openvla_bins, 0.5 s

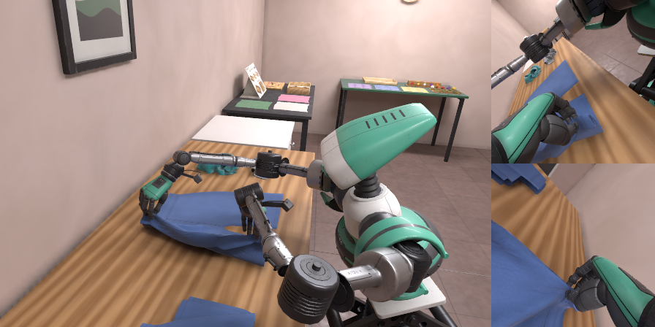R -323 177 1250, -29 87 40, -53 20 -82, 0, tips 16 37 124, 22 53 125, 2 49 126, -12 47 122, -28 49 109. L 36 224 1108, -4 92 39, -19 37 -91, 0, tips 15 -47 121, 21 -62 124, 5 -59 125, -12 -58 122, -28 -59 109. Base. Camera 1540, 3 -92 -39

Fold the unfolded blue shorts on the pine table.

128 128 128 128 128 128 0 128 128 128 128 128 128 128 128 128 128 128 128 128 128 128 128 128 128 128 128 128 0 128 128 128 128 128 128 128 128 128 128 128 128 128 128 128 106 56 141
